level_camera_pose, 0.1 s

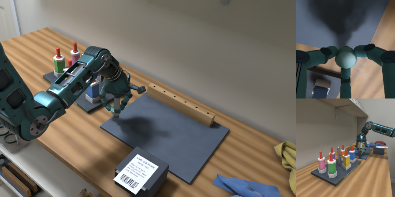R -53 640 755, 0 100 0, -78 0 -62, 32, tips 0 -24 152, 22 13 151, -21 12 151. Base. Camera 711, 6 61 79, 100 -10 0
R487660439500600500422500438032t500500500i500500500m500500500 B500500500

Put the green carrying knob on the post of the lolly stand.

R483650446500600500426500433018t500507498i491495496m509494497
